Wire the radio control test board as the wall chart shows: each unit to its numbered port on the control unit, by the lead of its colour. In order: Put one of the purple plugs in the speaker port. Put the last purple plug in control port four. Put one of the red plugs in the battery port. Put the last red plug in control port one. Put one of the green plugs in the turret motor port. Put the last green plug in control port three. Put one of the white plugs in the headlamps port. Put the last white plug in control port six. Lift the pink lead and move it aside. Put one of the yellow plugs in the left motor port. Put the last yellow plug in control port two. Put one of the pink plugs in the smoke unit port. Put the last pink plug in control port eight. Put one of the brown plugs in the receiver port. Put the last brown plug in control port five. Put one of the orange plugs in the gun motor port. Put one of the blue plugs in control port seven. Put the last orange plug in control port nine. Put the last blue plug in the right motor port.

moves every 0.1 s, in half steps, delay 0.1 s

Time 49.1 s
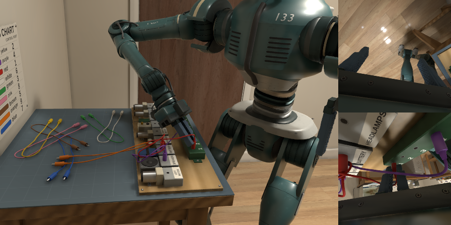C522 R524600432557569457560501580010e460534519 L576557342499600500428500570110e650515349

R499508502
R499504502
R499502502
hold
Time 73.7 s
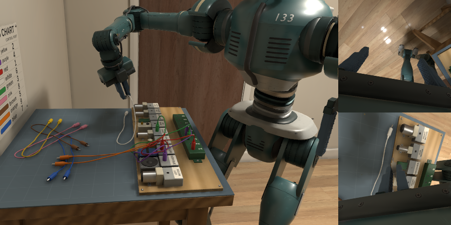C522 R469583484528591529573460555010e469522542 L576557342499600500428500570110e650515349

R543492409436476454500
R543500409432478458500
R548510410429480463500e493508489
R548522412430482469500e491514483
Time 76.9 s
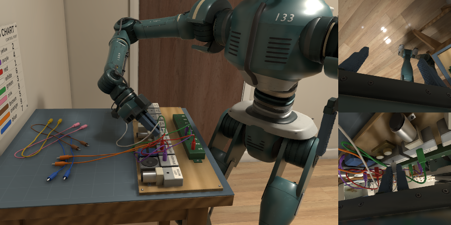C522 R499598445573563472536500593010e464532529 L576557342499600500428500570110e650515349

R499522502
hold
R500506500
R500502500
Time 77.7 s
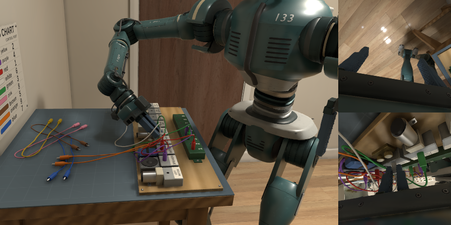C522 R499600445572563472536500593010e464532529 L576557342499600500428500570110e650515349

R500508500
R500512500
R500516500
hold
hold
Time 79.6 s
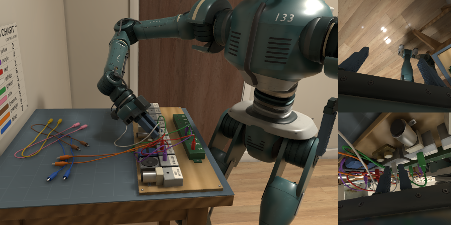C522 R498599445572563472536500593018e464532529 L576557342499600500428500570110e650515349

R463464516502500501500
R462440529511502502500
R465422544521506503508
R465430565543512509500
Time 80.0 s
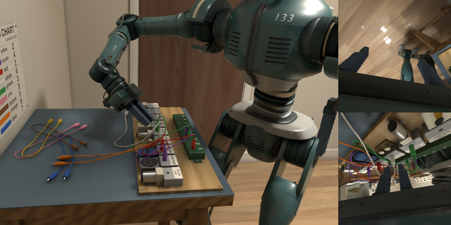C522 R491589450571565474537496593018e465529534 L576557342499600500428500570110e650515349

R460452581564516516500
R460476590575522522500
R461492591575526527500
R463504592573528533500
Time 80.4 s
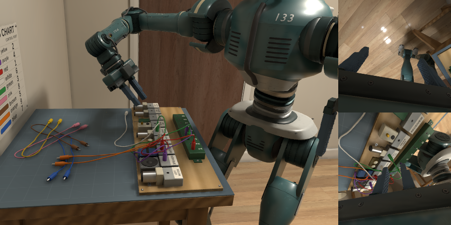C522 R482580467560580498552463577026e468523540 L576557342499600500428500570110e650515349

R463512592570530538500
R464518590566530545500
R464524590562530549500
R465530588557532554500
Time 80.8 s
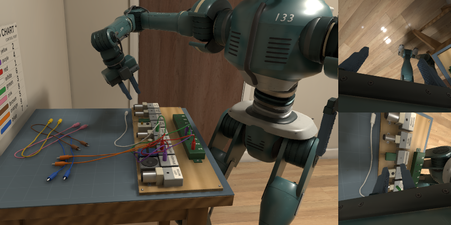C522 R475582486537588530578453541026e470522543 L576557342499600500428500570110e650515349

R468536588555532557500
R469544581548528560500
R471550574541524561500
R480550555527518546500
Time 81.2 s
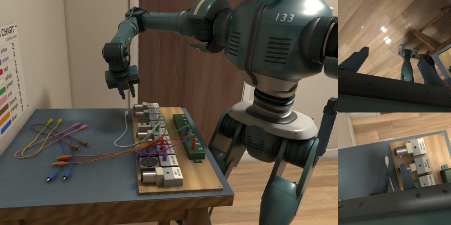C522 R468590504510582556598482508026e472523545 L576557342499600500428500570110e650515349

R489544535514510527500
R493532517506504513500
R498520508
R499508502
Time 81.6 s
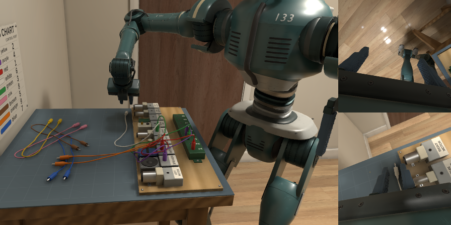C522 R465599511500577564600500500026e471525545 L576557342499600500428500570110e650515349

hold
hold
R500516500500500500490
R498532499
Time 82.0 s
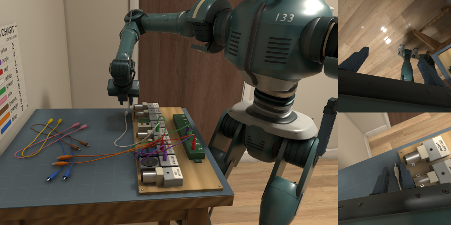C522 R465599511500577564600500500025e471525544 L576557342499600500428500570110e650515349

R498544499
R501544498
R501534498
R500520500
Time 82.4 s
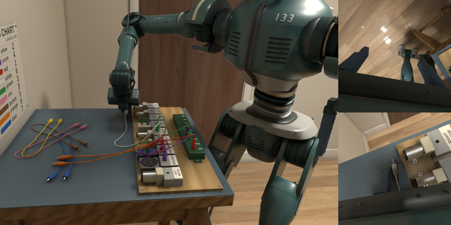C522 R465608511500577564600500500016e470527541 L576557342499600500428500570110e650515349

R500510500
R500502500500500500484
hold
hold
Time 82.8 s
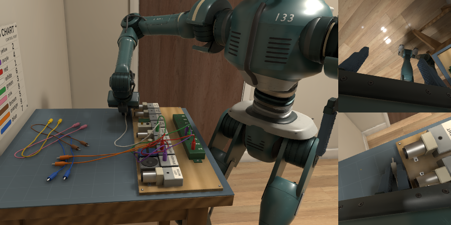C522 R465610511500577564600500500011e469528540 L576557342499600500428500570110e650515349

hold
R500498500
R500490500
R503478499
R507458495499498497500
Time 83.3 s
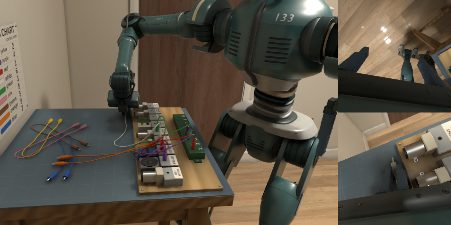C522 R465609511500577564600500500010e469528541 L576557342499600500428500570110e650515349

R514438487496496491500
R528424475484490472500
R541422461472482452500
R549432455462474441500
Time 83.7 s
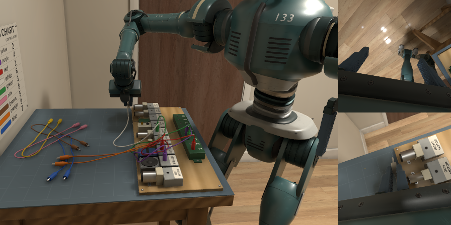C522 R468597508505580560600491504010e472524545 L576557342499600500428500570110e650515349

R552446449453470438500
R553460448446468441500
R554468446442468444500
R556476447438466448500
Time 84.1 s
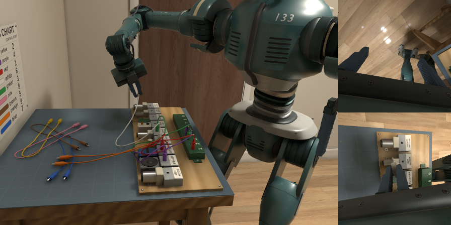C522 R479585498531588536584457533010e476520551 L576557342499600500428500570110e650515349

R556484447434468455500
R558492448428470461500
R560498449426472464500
R563510446423474469500e521502519 Le501500498
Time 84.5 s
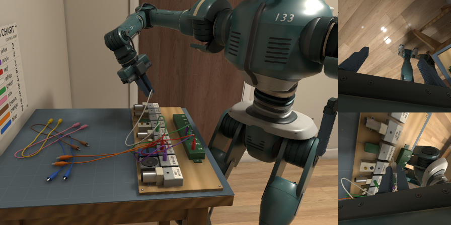C522 R491581487555583505557458571010e481518555 L576557342499600500428500570110e650515349

R562522448425478478500
R560536456441484487500
R556546468460490493500
R541544482480496495500
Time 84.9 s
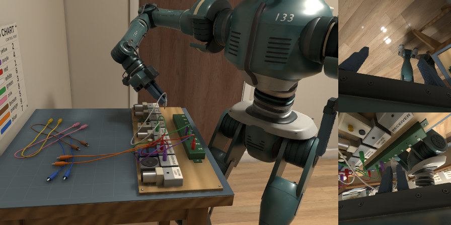C522 R504585477570568477538492592010e483519557 L576557342499600500428500570110e650515349

R523534492
R511522497
R505514499499500502500
hold
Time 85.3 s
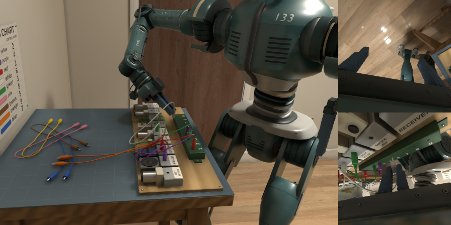C522 R510592474572564472536500593010e480520555 L576557342499600500428500570110e650515349

R502502501
hold
hold
R509500496
R520502493
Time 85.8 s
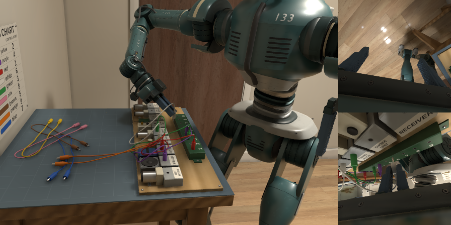C522 R511593474571564472536500593010e480520555 L576557342499600500428500570110e650515349

R528504488499500497500
R530506488
R527508490
R521510491498500499500
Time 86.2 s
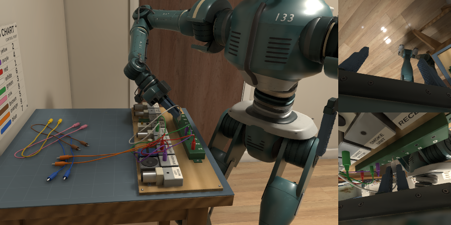C522 R516594472572563472536500593010e479521553 L576557342499600500428500570110e650515349

R512510495
R504508498
R500510500
R499514502
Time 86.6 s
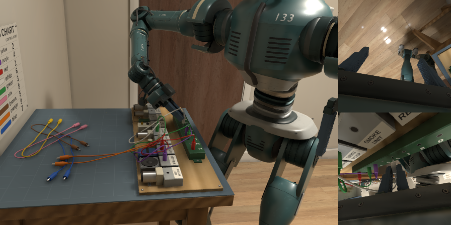C522 R519596471572563471536501593010e477522552 L576557342499600500428500570110e650515349

R499518502
R500520500
R500520500
R497524501
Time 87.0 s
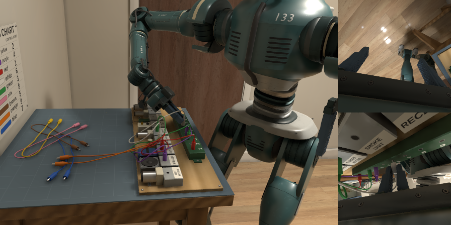C522 R519598471573562471536501593010e476523550 L576557342499600500428500570110e650515349

R497522501
hold
R499512502
R499506502
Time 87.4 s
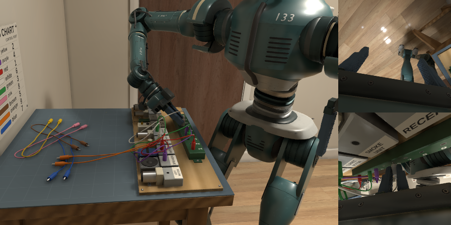C522 R519599471574561471536501593010e475523550 L576557342499600500428500570110e650515349

hold
R499504502
hold
hold
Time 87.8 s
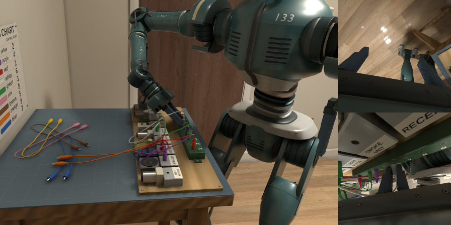C522 R519599471573562471537501593010e476523550 L576557342499600500428500570110e650515349

R499496502
R499488502
R499478502
R496468502
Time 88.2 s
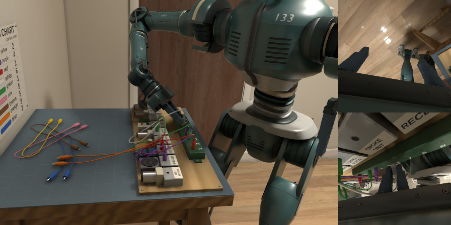C522 R519598471573563471536501593010e476523551 L576557342499600500428500570110e650515349

R485460505
R475460511
R463480516
R459502515
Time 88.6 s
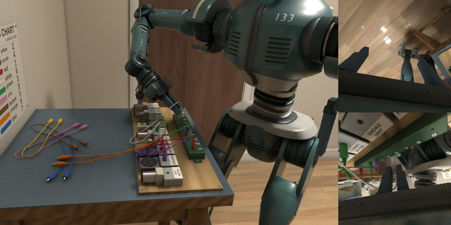C522 R515590473572563471537501593010e480520555 L576557342499600500428500570110e650515349

R471514511
R488514505
R497510501
hold
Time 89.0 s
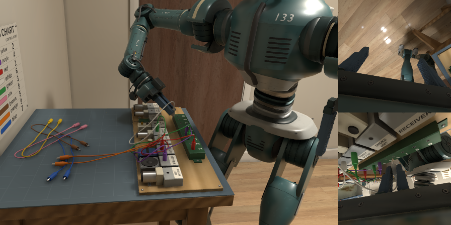C522 R510592474573563471536501593010e481520555 L576557342499600500428500570110e650515349

hold
R500500500
R503500499
R512502495501500498500
R521504491500500496500
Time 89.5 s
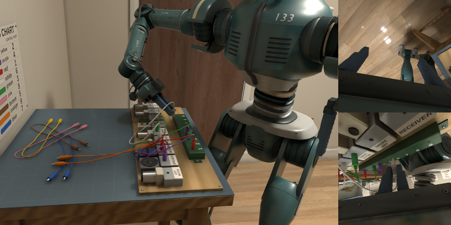C522 R510593474572563471536500593010e480520555 L576557342499600500428500570110e650515349

R530506488497500494500
R533510487496500495500
R530514488498500496500
R522514490498500496500
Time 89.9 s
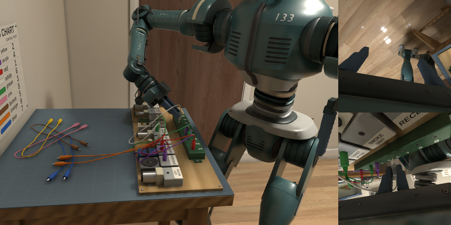C522 R516594472575560471536501593010e478521553 L576557342499600500428500570110e650515349

R512512495
R503510499
R500512500
R500514500
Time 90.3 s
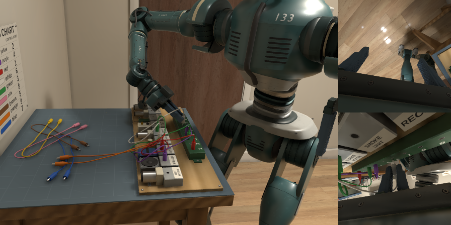C522 R519597471576558470536501593010e476523551 L576557342499600500428500570110e650515349

R500516500
R501520498
R501520498
R500520500
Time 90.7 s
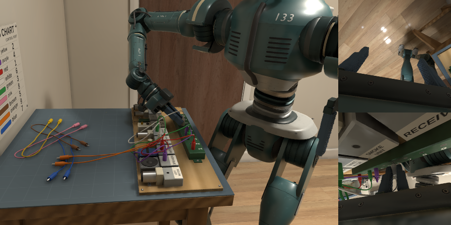C522 R519599471576558470536501593010e475524549 L576557342499600500428500570110e650515349

R500518500
hold
R500506500
R500500500
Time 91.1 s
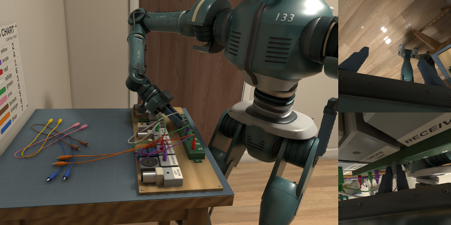C522 R519600471576557470536501593010e475524549 L576557342499600500428500570110e650515349

hold
hold
R500500500500500500510
R500500500500500500507
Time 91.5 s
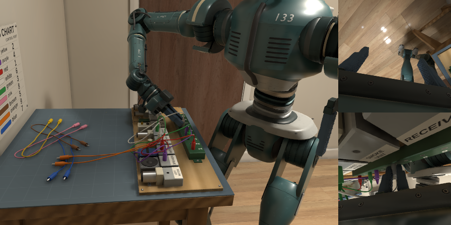C522 R519600471576558470536501593011e475524549 L576557342499600500428500570110e650515349

hold
hold
R498498499
R492494502
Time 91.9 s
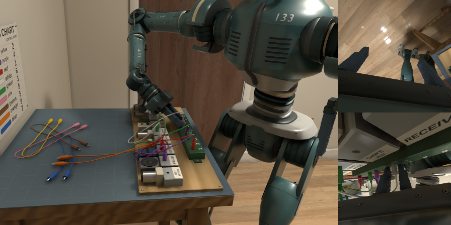C522 R519600471576558470536501593017e475524549 L576557342499600500428500570110e650515349

R484486507
R471476511
R460464514503502499500
R445442507511510497500
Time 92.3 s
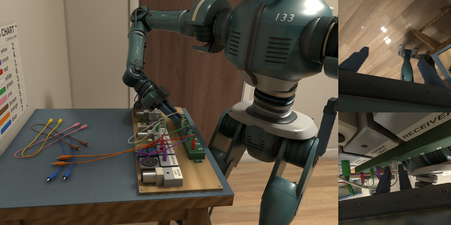C522 R514596472576558470537501593017e477522551 L576557342499600500428500570110e650515349

R435428497522522494496
R427438486537540489500
R421458480549558482500
R419474476556568479500
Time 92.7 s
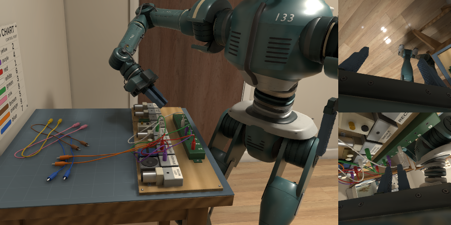C522 R500584471572561466555481581013e481519556 L576557342499600500428500570110e650515349

R419482476557570477500
R422488476553570475500
R422492476550570473500
R421498473549572471500
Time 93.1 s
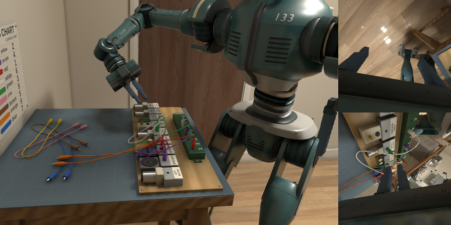C522 R483580466563565457578445530013e480519555 L576557342499600500428500570110e650515349

R421500473548574470500
R420502475544574468500
R422504476542576467500
R423508474542576464500
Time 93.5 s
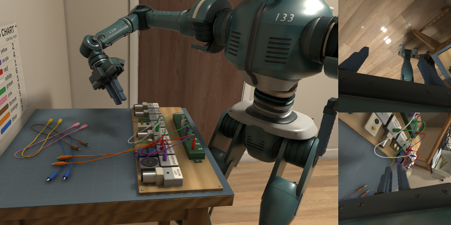C522 R466580460553568449562428469013e476520551 L576557342499600500428500570110e650515349

R423510474537576464500
R423510474534576462500
R422512476532576461500e479502472 Le499500502
R423516474530576460500e476502470
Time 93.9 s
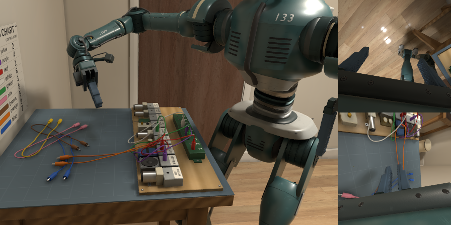C522 R449582455541570442512432427013e472523546 L576557342499600500428500570110e650515349

R423516474527578458500e479504469
R424518475524578454500e480508467
R426520476522578455500
R427522474519576455500
